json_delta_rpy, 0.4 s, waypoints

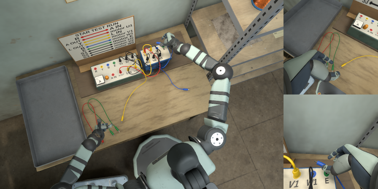R 667 -401 1013, 38 34 -86, 67 -74 0, 14, tips 13 21 104, 13 58 106, 5 37 62, -8 34 55. L 428 150 1012, -7 -75 -66, -56 -51 65, 18, tips 13 -18 104, 12 -61 106, 5 -36 62, -8 -34 55. Base. Camera 210 71 2268, 20 -13 -97, -58 -82 0

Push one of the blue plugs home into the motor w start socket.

{"right": {"position": {"x": 7.4, "y": 0.2, "z": -12.3}, "rotation": {"roll": 6.6, "pitch": 4.0, "yaw": -2.0}, "grip": 0.08, "thumb": {"thumb_x": 0.0, "thumb_y": 3.2, "thumb_z": 0.0}, "index": {"index_x": 0.0, "index_y": -3.5, "index_z": 0.0}, "middle": {"middle_x": 0.0, "middle_y": 0.0, "middle_z": 0.1}, "ring": {"ring_x": 0.0, "ring_y": 0.0, "ring_z": 0.1}}, "left": {"position": {"x": -0.2, "y": -0.3, "z": 0.1}, "grip": 0.23, "thumb": {"thumb_x": 0.1, "thumb_y": -0.1, "thumb_z": 0.0}, "index": {"index_x": -0.1, "index_y": 0.0, "index_z": 0.2}, "middle": {"middle_x": 0.0, "middle_y": 0.0, "middle_z": 0.5}, "ring": {"ring_x": 0.0, "ring_y": 0.0, "ring_z": 0.1}}, "base": {"forward": 0.0, "left": 0.1, "turn_left": 0.0}}
